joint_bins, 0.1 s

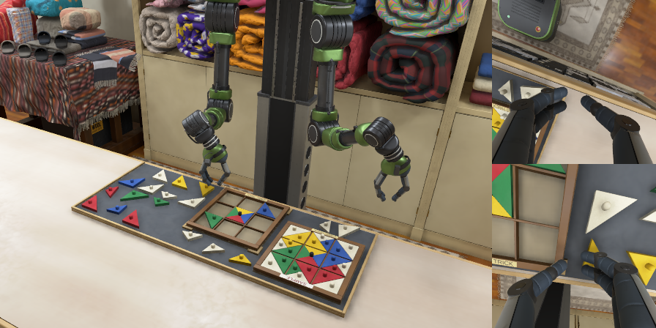R joints -16 0 110 41 -104 102, 422 -52 976, 1 -1 -100, 28 -96 1, 20, tips 0 -19 145, 12 18 147, -12 18 146. L joints 48 0 120 -33 -95 -132, 299 551 1038, 0 0 -100, -28 96 0, 20, tips 0 19 146, 12 -18 146, -12 -18 146. Torso joints 753. Base. Camera 1616 678 1809, -79 -40 -48, -46 89 3

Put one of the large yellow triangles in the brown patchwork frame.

134 122 129 128 132 126 40 128 128 128 128 128 128 128 128 128 128 128 128 128 128 128 41 128 128 128 128 128 128 128 128 128 128 128 128 128
